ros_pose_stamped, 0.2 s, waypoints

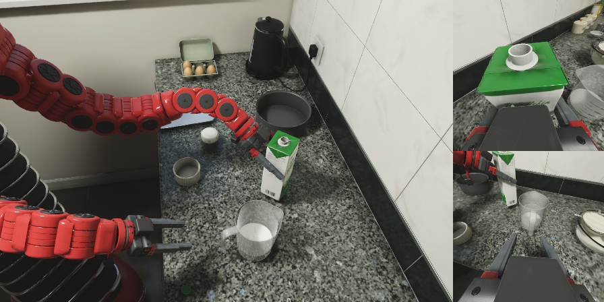R 593 213 173, 45 68 -57, 83 -55 0, 50. L 688 550 163, 85 6 -52, 6 -100 -1, 67. Camera 879 -21 891, -37 54 -75, 81 58 1
right_pose: {position: {x: 0.5926, y: 0.2133, z: 0.1732}, orientation: {x: -0.781, y: -0.419, z: -0.406, w: 0.220}}
right_gripper: {position: 0.0499}
left_pose: {position: {x: 0.6882, y: 0.5502, z: 0.1630}, orientation: {x: -0.872, y: -0.026, z: -0.489, w: 0.020}}
left_gripper: {position: 0.0667}

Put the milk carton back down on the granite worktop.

right_pose: {position: {x: 0.5917, y: 0.2123, z: 0.1742}, orientation: {x: -0.783, y: -0.417, z: -0.406, w: 0.220}}
left_pose: {position: {x: 0.6884, y: 0.5498, z: 0.1638}, orientation: {x: -0.872, y: -0.025, z: -0.489, w: 0.020}}
left_gripper: {position: 0.0569}
